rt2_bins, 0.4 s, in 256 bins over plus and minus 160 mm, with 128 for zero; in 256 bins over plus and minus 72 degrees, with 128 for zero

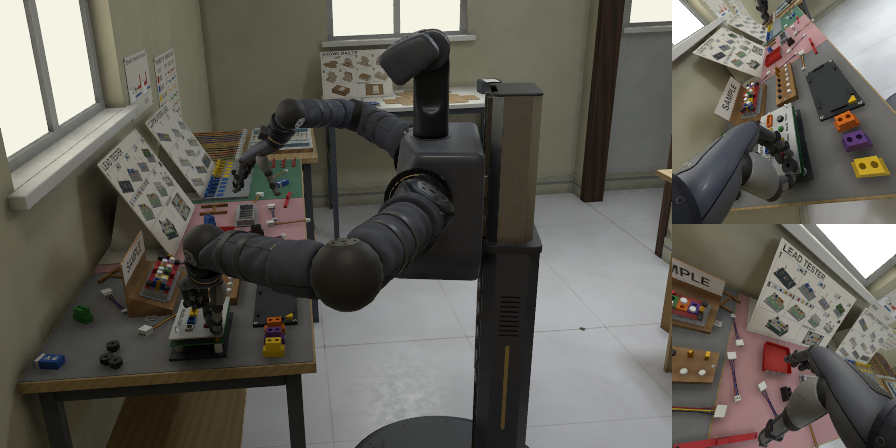R 489 -226 172, 0 0 -100, 97 -26 0, 96, tips 15 -12 123, 21 106 124, 4 106 125, -13 107 122, -28 104 102. L 441 272 71, 0 0 -100, -49 87 0, 18, tips 14 -30 124, 25 -63 126, 5 -63 125, -10 -43 56, -22 -42 51. Base. Camera 35 1300 659, 15 -92 -35, -99 -15 -4

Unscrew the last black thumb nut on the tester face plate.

0 128 128 128 128 128 128 0 128 128 128 128 128 128 128 128 128 128 128 128 128 128 128 128 128 129 128 129 83 188 128 130 128 128 125 128 128 126 128 128 128 128 128 128 128 128 128 128
